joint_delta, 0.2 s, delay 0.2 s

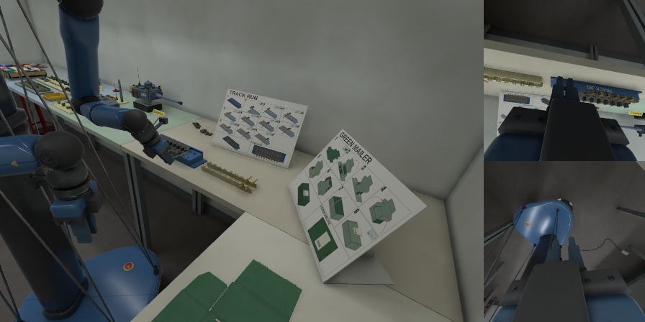R joints 2 -42 143 0 -101 -2, 183 -219 88, 0 0 -100, 0 -100 0, 18. L joints -41 -25 125 -33 -99 -94, 306 174 71, 35 40 -85, -76 65 0, 8. Torso joints 719. Base. Camera 468 -653 547, 13 86 -49, 99 -10 9

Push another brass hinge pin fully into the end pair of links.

R502501500500500498500 L437385529509532602492 B500500500
